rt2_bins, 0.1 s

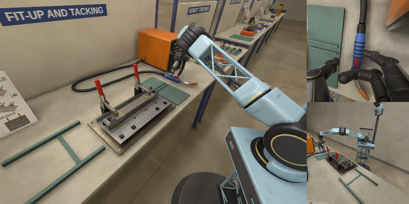R 366 -795 875, 18 15 -97, -45 -87 -22, 17, tips 0 -65 176, 30 21 178, 0 -25 119, -30 20 178. Base. Camera 472 284 1433, 4 -77 -64, -99 -10 5

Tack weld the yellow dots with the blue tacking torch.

0 126 126 129 123 137 123 228 128 128 128 128 128 128 128 128 128 128 128 128 128 128 128
